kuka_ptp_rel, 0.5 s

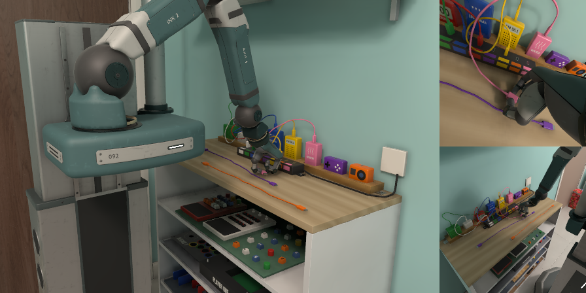R joints -96 48 114 -14 31, -24 524 1, -31 -4 -95, 32 94 -14, 4, tips 18 33 106, 18 60 108, 6 44 65. Torso joints 712. Base. Camera 813 -273 376, -78 58 -24, 60 80 1

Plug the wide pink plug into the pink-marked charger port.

PTP_REL {A1 -0.04, A2 -1.53, A3 0.58, A4 0.96, A5 0.03}
GRIP(1.2)
SET_thumb({thumb_x -0.6, thumb_y -2.0, thumb_z 1.0})
SET_index({index_x -0.9, index_y 1.8, index_z 1.1})
SET_middle({middle_x 0.0, middle_y 1.1, middle_z 0.2})
